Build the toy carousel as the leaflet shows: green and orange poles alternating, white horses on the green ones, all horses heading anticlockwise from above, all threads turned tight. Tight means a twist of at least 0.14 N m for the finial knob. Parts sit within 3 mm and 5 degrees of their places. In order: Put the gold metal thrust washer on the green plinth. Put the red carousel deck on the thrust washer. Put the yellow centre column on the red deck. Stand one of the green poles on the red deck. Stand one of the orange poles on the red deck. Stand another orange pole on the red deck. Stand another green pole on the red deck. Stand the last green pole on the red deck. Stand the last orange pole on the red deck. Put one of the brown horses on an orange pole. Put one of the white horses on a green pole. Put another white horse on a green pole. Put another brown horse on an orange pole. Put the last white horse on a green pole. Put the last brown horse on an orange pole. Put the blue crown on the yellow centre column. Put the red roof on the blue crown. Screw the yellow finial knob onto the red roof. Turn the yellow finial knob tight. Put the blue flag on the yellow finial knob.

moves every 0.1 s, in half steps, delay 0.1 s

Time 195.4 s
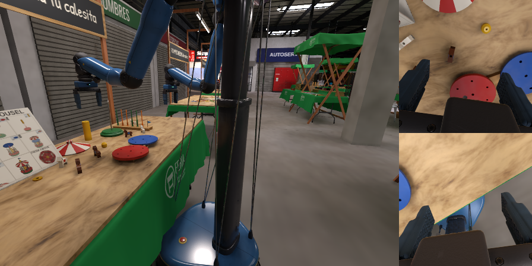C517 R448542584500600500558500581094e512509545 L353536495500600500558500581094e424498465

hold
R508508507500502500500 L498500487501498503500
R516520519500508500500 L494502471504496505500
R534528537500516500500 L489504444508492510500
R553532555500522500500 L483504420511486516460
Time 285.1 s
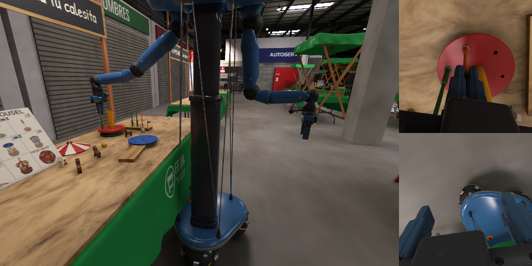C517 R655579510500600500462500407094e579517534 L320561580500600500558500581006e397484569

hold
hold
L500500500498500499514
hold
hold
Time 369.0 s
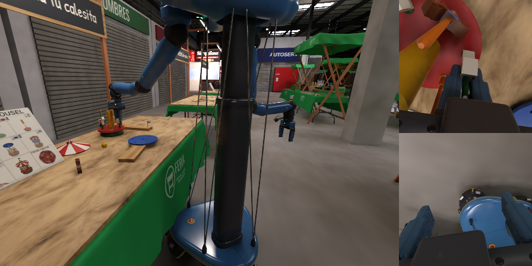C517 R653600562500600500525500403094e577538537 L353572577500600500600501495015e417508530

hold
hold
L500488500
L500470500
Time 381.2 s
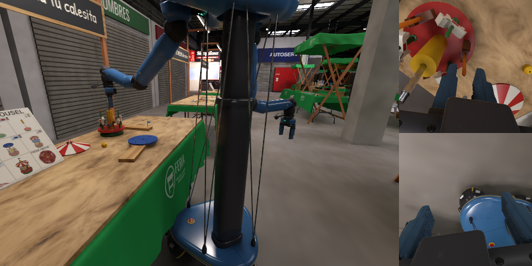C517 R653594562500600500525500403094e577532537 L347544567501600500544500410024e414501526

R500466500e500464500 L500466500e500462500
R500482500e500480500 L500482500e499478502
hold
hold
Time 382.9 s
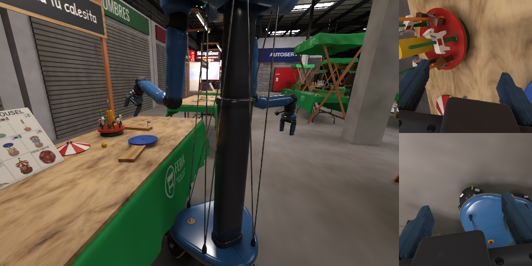C517 R653589562500600500525500403094e577527537 L385555563443578525571562468094e474527488

L583534459512462538500
L581534458508464537500
L582534456506464536500
L586534454504466535500
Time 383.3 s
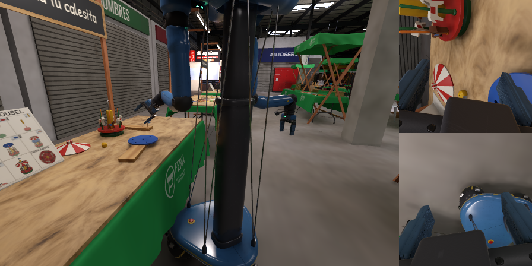C517 R653589562500600500525500403094e577527537 L404562554418556510555583492094e477525472

L588536450501468533500
L588538450499470529500
L588538450499472525500
L582538454499478518500
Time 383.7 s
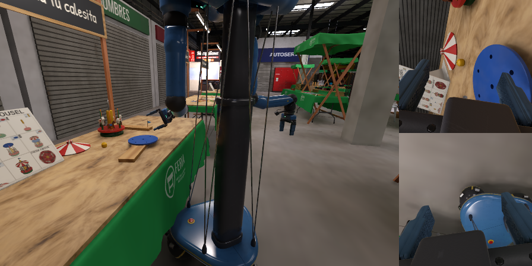C517 R653589562500600500525500403094e577527537 L424570543406534490533594504094e470526475

L572540457498488508500
L551534465497494501500
L526526476
L511516486
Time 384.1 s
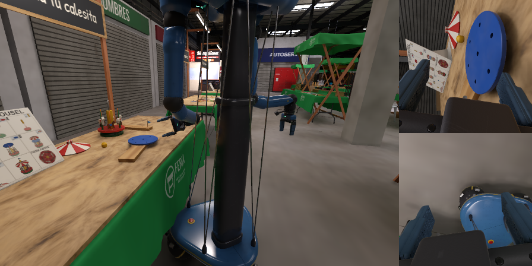C517 R653589562500600500525500403094e577527537 L437577536405527484526596505094e468526478

L504508493
hold
hold
hold
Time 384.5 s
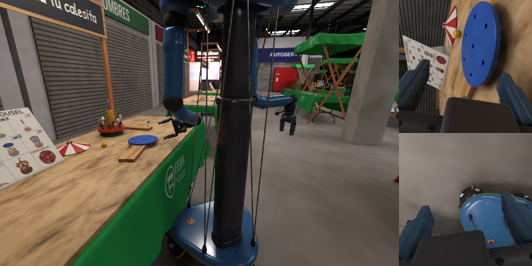C517 R653589562500600500525500403094e577527537 L438579534405528483527596505094e468526478

hold
L488512500
L475522499
L468522495
L468516495
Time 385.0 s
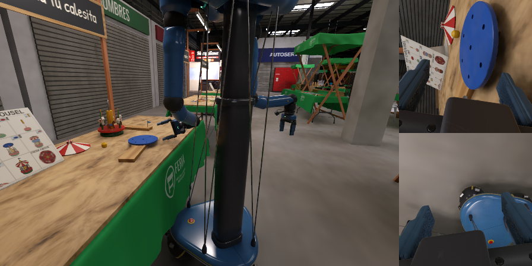C517 R653589562500600500525500403094e577527537 L435582534406528482527596505094e469526478

L470510496500500500500
L472506497
L477504495
L481502496
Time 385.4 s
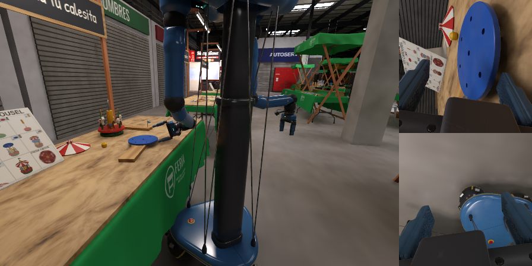C517 R653589562500600500525500403094e577527537 L428585533406528482527596505094e470526477

L488500497
hold
hold
L502500501500500500460
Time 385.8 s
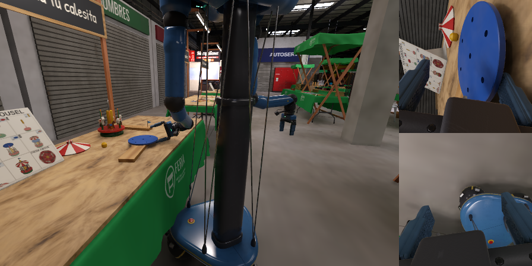C517 R653589562500600500525500403094e577527537 L426585532406528482527596505094e470526476

L500500500500500500460
L500500500500500500460
hold
hold
L500498500500500500460
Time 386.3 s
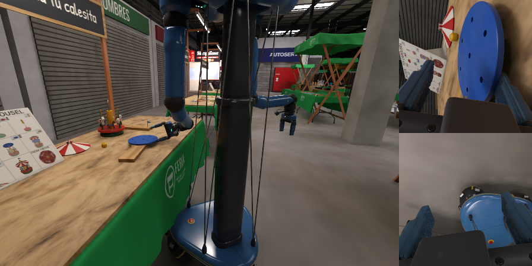C517 R653589562500600500525500403094e577527537 L426585532406528482527596505076e470526476

L500498500500500500460
L500500500500500500460
L500500500500500500460
hold
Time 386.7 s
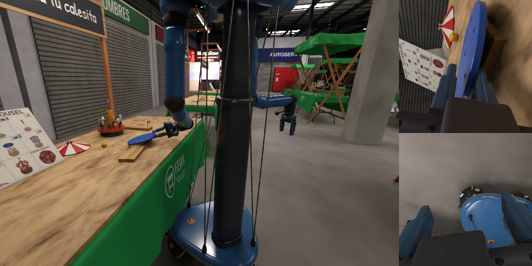C517 R653589562500600500525500403094e577527537 L426585532406528482527596505018e470526476

hold
hold
L500498500
L500484500
L497466501
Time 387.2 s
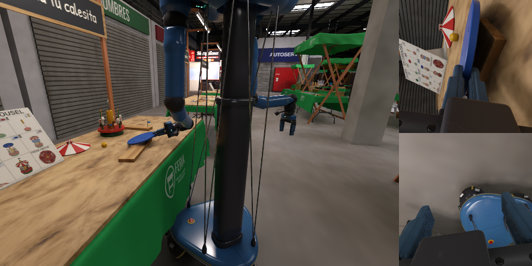C517 R653589562500600500525500403094e577527537 L426585532406528482527596505009e470526476

L490452505
L479444511500500504500
L461432523499504509500
L442424535497506512500
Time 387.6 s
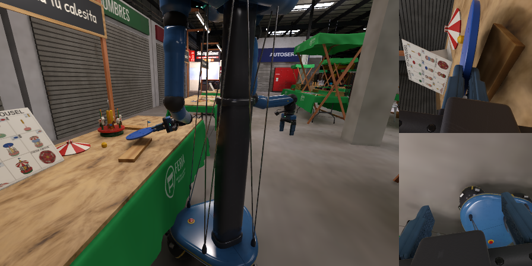C517 R653589562500600500525500403094e577527537 L422573534405527483527596505009e471525471

L431422540498506515500
L429422544497508517500
L429422548499508518500
L430424551499508518500
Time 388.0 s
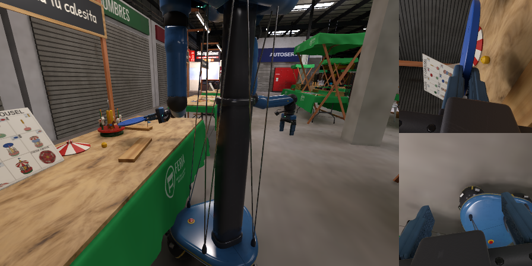C517 R653589562500600500525500403094e577527537 L407556543402517487517599502009e475526475

L430428554499510518500
L431430556499510518500
L429432560500508516500
L428438562500506512500
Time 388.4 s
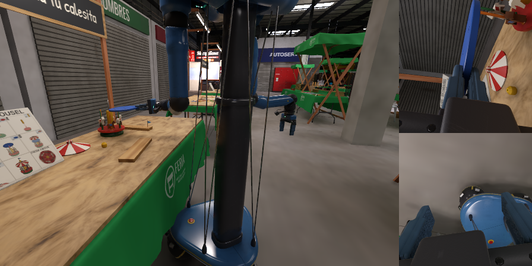C517 R653589562500600500525500403094e577527537 L391541555400505493505600500009e474527485

L424450564500504507500
L421460565
L417470564
L413478562
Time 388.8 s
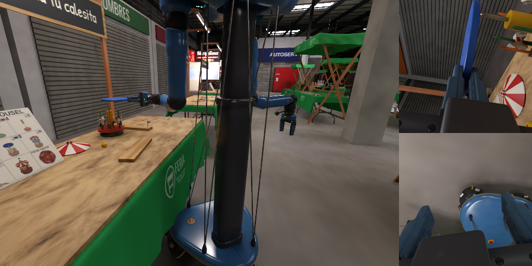C517 R653589562500600500525500403094e577527537 L374530568400500495500600500009e466526501

L417490557
L427502547
L450514533
L471520520
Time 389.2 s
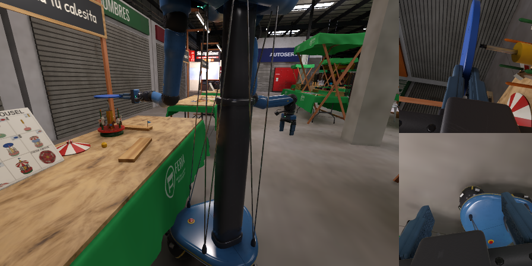C517 R653589562500600500525500403094e577527537 L356529579400500495500600500009e457522515

L489514510
hold
hold
L501498498
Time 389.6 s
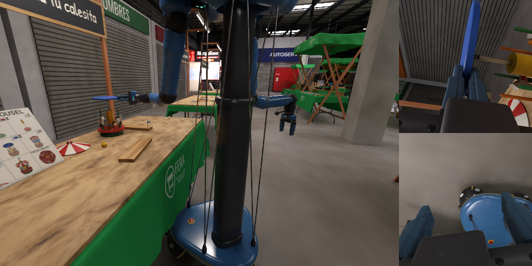C517 R653589562500600500525500403094e577527537 L354532580400501496501600500009e455521516

L500498500499500502500
L502502501
L507506500
L508508498
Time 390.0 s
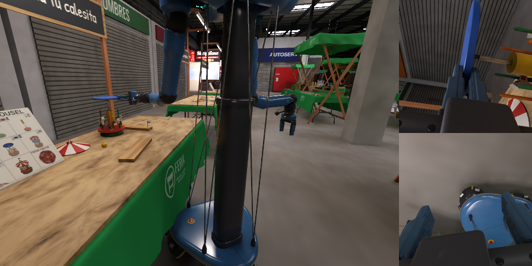C517 R653589562500600500525500403094e577527537 L354532581400500496500600500009e456521516

L505510499
L502512501
L500514500
L500518500499500502500
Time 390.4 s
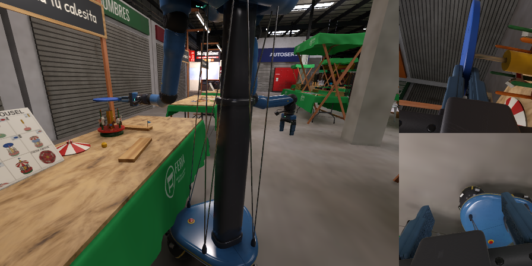C517 R653589562500600500525500403094e577527537 L355535580400500496500600500009e456521516

L500518500
L500526500
L501540498
L501548498
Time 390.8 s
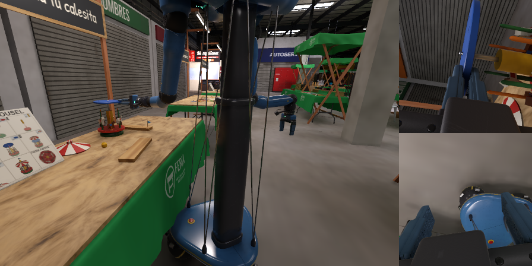C517 R653589562500600500525500403094e577527537 L355541580400500496500600499009e455521518

L500550500
L500540500
L500526500
L500516500
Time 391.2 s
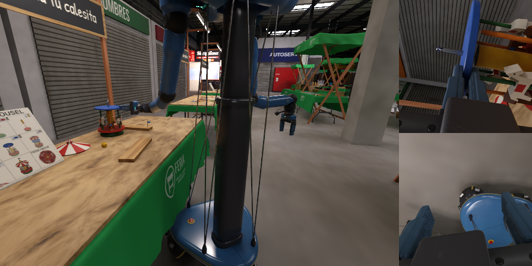C517 R653589562500600500525500403094e577527537 L355551580400500496500600499009e453519521

L501514498
L501510498
hold
hold
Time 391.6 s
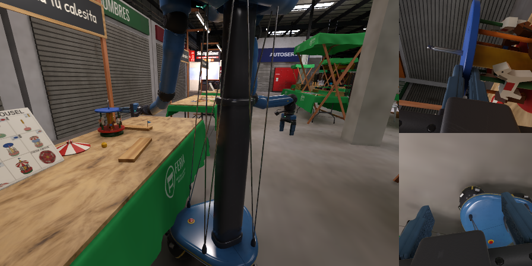C517 R653589562500600500525500403094e577527537 L355554580400499496499600499009e452519522

L500500500500500500512
hold
hold
hold
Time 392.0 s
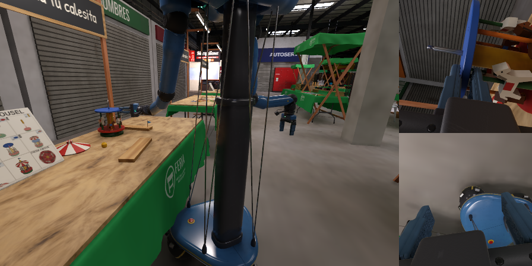C517 R653589562500600500525500403094e577527537 L355554580400499496499600499021e452518522

L503498499
L519500500
L538500499
L547500500
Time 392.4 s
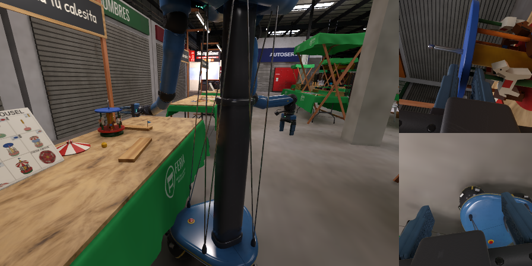C517 R653589562500600500525500403094e577527537 L359554580400499496500600499021e454520520

L546500497
L529502483501498498500
L507504465504496493500
L483510436509488485500
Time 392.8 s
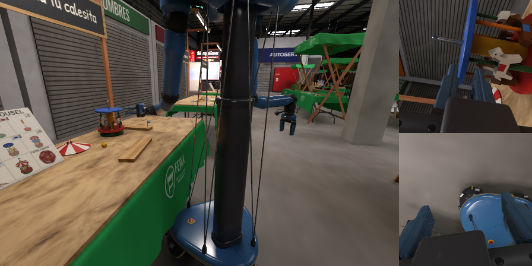C517 R653589562500600500525500403094e577527537 L366554577400502495502600501021e459522515

L467516412516480477535
L457520401522474471500
L452520401527470467500
L448522404531468465500
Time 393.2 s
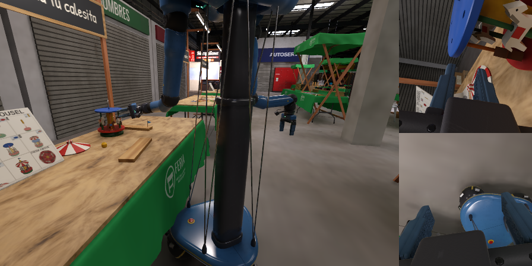C517 R653589562500600500525500403094e577527537 L357558556406525479521596519042e459524507

L447524405535464465500
L446526407542460465500
L443528412547458465500
L442532418555456468500
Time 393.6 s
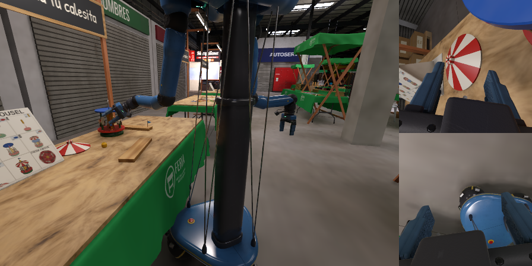C517 R653589562500600500525500403094e577527537 L345564535425557467533576555056e452523506

L440532424558456470500
L438530428559456475500
L438528428558458481500
L437528427556460489500
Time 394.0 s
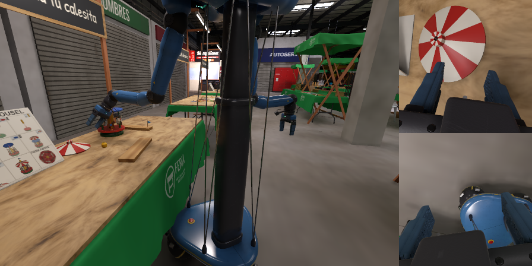C517 R653589562500600500525500403094e577527537 L333571521445580475522542588056e441520505

L437526427551464493500
L441526432543472495500
L447526440533478499500
L461526460521486501500
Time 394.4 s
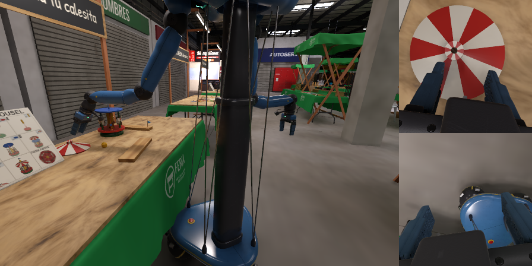C517 R653589562500600500525500403094e577527537 L318578503453588495497504600056e424513496

L477524479509494501500
L491514492
L498504499500500500500
hold
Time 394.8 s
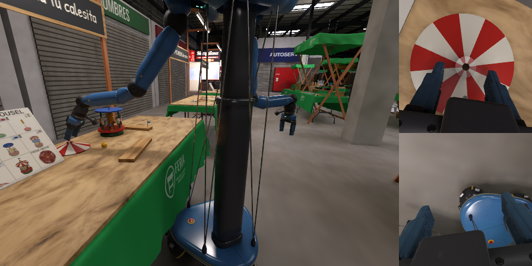C517 R653589562500600500525500403094e577527537 L315581500453588497494500600056e420510495

hold
L495514501
L487530502
L486532501
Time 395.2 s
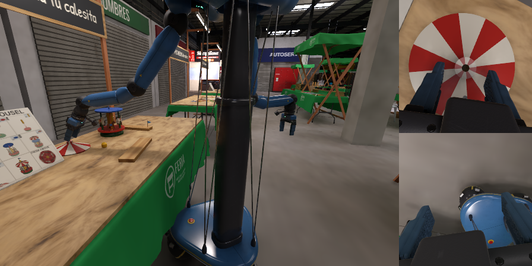C517 R653589562500600500525500403094e577527537 L314584500453588497494500600056e417508495

L490524501499500502465
L496512500
hold
hold
